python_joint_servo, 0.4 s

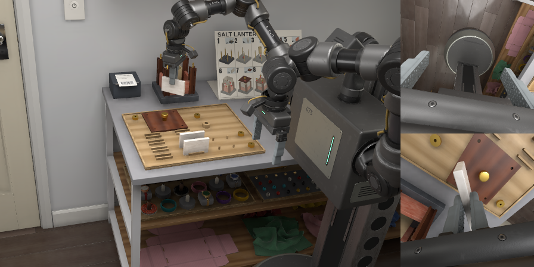R joints -16 128 5 97 -70 35 -29, 410 -583 175, 0 1 -100, 65 76 1, 11. L joints 161 15 -122 117 -45 56 -165, 370 112 307, 0 0 -100, 0 -100 0, 110. Torso joints 570. Base. Camera 933 1039 982, -32 -79 -52, -94 33 8
right.servo_j([-0.275, 2.237, 0.090, 1.699, -1.222, 0.603, -0.499])
right.gripper.move(0.011)
left.servo_j([2.817, 0.254, -2.136, 2.041, -0.793, 0.982, -2.872])
left.gripper.move(0.110)
torso.move(0.570)
base.move(0.000, 0.000, 0.000)

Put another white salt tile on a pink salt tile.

right.servo_j([-0.137, 2.289, -0.260, 1.441, -1.240, 0.762, -0.481])
right.gripper.move(0.000)
